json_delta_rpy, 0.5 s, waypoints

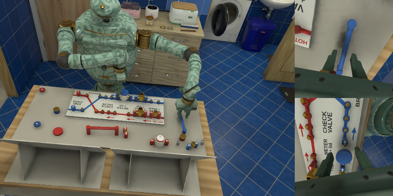R 382 119 127, 0 1 -100, -95 -31 0, 54. L 513 499 72, -1 1 -100, -12 99 1, 34. Base. Camera 1434 226 1045, -73 5 -68, -4 99 11

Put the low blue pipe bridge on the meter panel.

{"right": {"position": {"x": 15.2, "y": -181.4, "z": 25.6}, "rotation": {"roll": -0.3, "pitch": -0.2, "yaw": 6.8}}, "left": {"position": {"x": 0.0, "y": 0.5, "z": -2.4}, "rotation": {"roll": 0.1, "pitch": 0.0, "yaw": 0.5}}}
